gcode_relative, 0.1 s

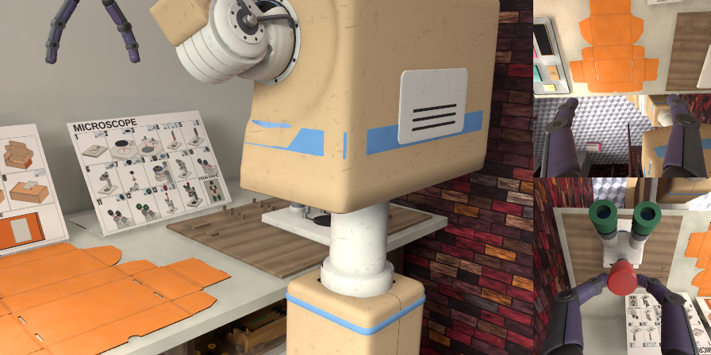R 311 -286 389, 1 0 -100, 3 100 0, 34, tips 0 -25 145, 0 25 146. L 351 290 438, 0 0 -100, 0 -100 0, 126, tips 0 75 146, 0 -74 147. Base. Camera -500 713 452, 70 -68 -24, -70 -72 1

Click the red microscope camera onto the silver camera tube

T1 G91 G1 X0.0 Y0.0 Z0.0 A0.0 B0.0 C0.0 S19.1
